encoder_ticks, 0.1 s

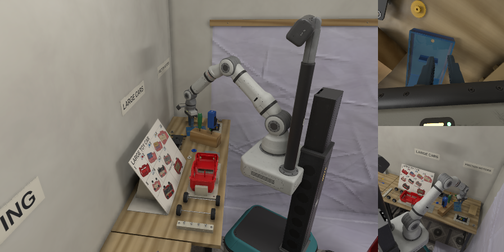R joints 0 46 88 1 46 -65, 663 7 54, -1 0 -100, 90 -44 -1, 22. Torso joints 482. Camera -390 1251 867, 58 -68 -45, -76 -64 -2
2050,2567,3052,2056,2577,1311,22,482

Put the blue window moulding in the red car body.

2048,2564,3060,2054,2572,1199,22,482
